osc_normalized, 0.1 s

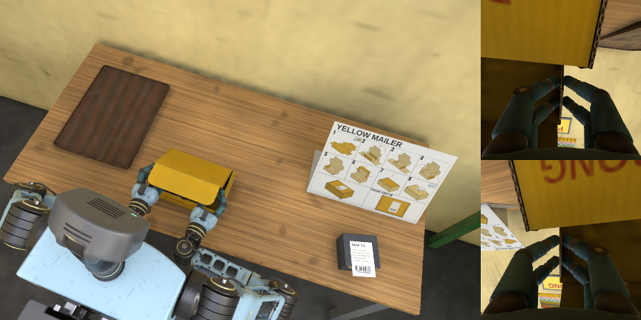R 425 -111 929, 99 -8 -12, 9 99 11, 0, tips 19 -8 131, 19 7 131, -19 7 130, -19 -9 131. L 427 105 931, 99 6 -11, -7 99 -10, 0, tips 19 10 131, 19 -6 130, -19 -8 130, -19 8 130. Base. Camera -51 -244 2085, 47 8 -88, 36 -93 10

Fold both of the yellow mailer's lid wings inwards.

[-0.008, 0.000, 0.001, 0.000, 0.000, 0.000, 0.85, 0.000, -0.032, -0.001, 0.000, 0.031, -0.002, 0.000, 0.033, 0.001, 0.000, -0.030, -0.001, -0.013, 0.001, -0.001, 0.000, 0.000, 0.000, 0.85, 0.000, 0.032, 0.002, 0.000, -0.037, 0.001, 0.000, -0.033, 0.001, 0.000, 0.034, 0.001, 0.000, 0.000, 0.000]
